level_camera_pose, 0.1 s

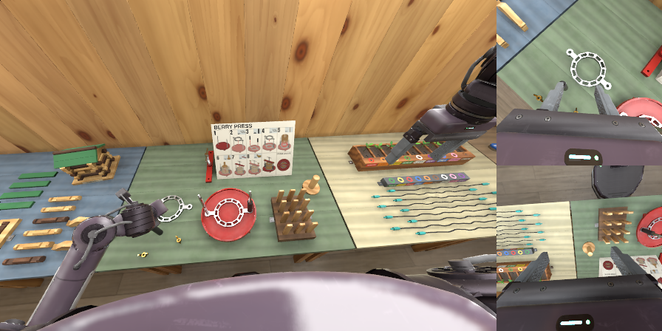R 407 304 267, 0 100 0, -99 0 -10, 110. L -351 583 237, -36 83 42, 75 -1 67, 55. Base. Camera 777, 0 79 62, 100 0 0
R602576317500600500401500490110 L412646309464583542575499567055 B500500500

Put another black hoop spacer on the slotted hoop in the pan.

R601576317500600500401500490110 L403652307460584537568500574055
